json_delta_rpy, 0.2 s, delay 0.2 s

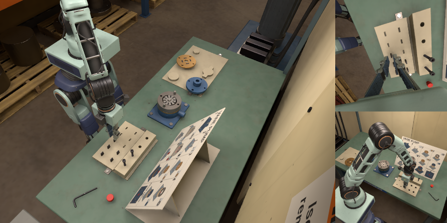R 361 -233 65, 0 0 -100, 100 -2 0, 16. Base. Camera 809 -616 924, -29 55 -78, 86 51 4

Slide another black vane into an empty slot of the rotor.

{"arm": {"position": {"x": -0.1, "y": -0.1, "z": -4.1}}}
